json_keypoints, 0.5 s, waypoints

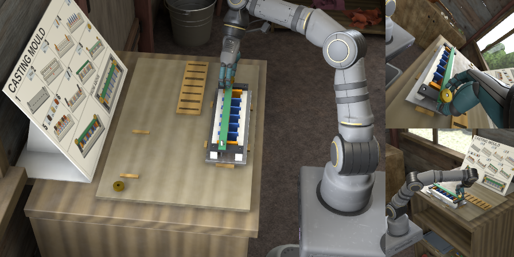R 388 -209 79, -1 -1 -100, 31 95 -1, 36, tips 13 15 104, 20 63 105, 5 63 105. Base. Camera 348 1082 1112, 8 -72 -69, -99 -10 -1
{"arm": {"points": [389.0, -207.9, 199.0, 379.6, -235.1, 79.2, 396.9, -182.1, 78.8], "thumb": [12.6, 14.9, 104.4], "index": [19.8, 63.5, 105.1], "middle": [5.4, 63.0, 104.7]}, "base": [0.0, 0.0, 0.000]}

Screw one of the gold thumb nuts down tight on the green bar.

{"arm": {"points": [388.5, -207.8, 198.8, 384.9, -220.6, 78.8, 391.9, -194.7, 78.8], "thumb": [12.7, 23.8, 103.6], "index": [19.9, 57.8, 105.3], "middle": [5.4, 57.5, 104.9]}, "base": [0.0, 0.1, 0.000]}
